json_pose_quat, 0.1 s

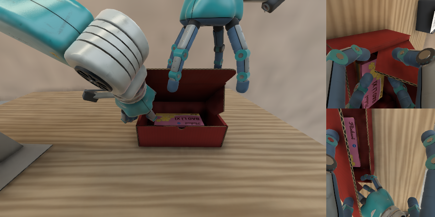R 394 -67 1010, 8 0 -100, -69 72 -5, 126, tips 0 -73 123, 72 0 123, 0 72 123, -73 0 123. L 472 61 894, 70 0 -71, 48 74 47, 41, tips 0 29 122, 28 0 122, 0 -25 123, -25 0 123. Base. Head 0 28. Camera 168 0 1060, 88 0 -47, 0 -100 0
{"right": {"position": [0.394, -0.067, 1.010], "rotation": [0.036, -0.373, 0.927, -0.013], "gripper": 0.126, "thumb": [0.000, -0.073, 0.123], "index": [0.072, 0.000, 0.123], "middle": [0.000, 0.072, 0.123], "ring": [-0.073, 0.000, 0.123]}, "left": {"position": [0.472, 0.061, 0.894], "rotation": [0.353, 0.334, 0.863, 0.138], "gripper": 0.041, "thumb": [0.000, 0.029, 0.122], "index": [0.028, 0.000, 0.122], "middle": [0.000, -0.025, 0.123], "ring": [-0.025, 0.000, 0.123]}, "base": [0.000, 0.000, 0.000], "head": [0.000, 0.490]}

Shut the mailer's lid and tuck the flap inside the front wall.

{"right": {"rotation": [0.036, -0.374, 0.927, -0.012], "index": [0.073, 0.000, 0.124], "middle": [0.000, 0.073, 0.124], "ring": [-0.072, 0.000, 0.123]}, "left": {"position": [0.451, 0.061, 0.908], "rotation": [0.352, 0.333, 0.863, 0.139], "gripper": 0.042, "thumb": [0.000, 0.028, 0.123], "index": [0.030, 0.000, 0.123], "middle": [0.000, -0.029, 0.123], "ring": [-0.028, 0.000, 0.124]}, "base": [0.000, 0.000, 0.001]}
